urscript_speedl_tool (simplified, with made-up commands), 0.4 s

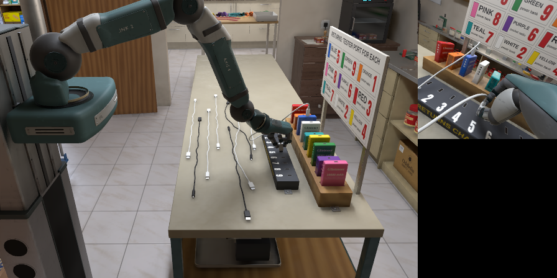R 245 571 1076, 18 93 33, 98 -19 -1, 2, tips 16 34 124, 16 58 126, 7 44 66. Base. Camera 639, -1 45 89, 100 1 0

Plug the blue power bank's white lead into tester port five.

speedl(in_tool([-0.003, 0.000, 0.010, 0.10, -0.05, 0.02]), a=5)
rq_move(255)
set_thumb([0.001, 0.011, -0.008])
set_index([0.002, -0.009, -0.006])
set_middle([0.000, 0.001, -0.009])
set_base([0.000, 0.000, 0.000])
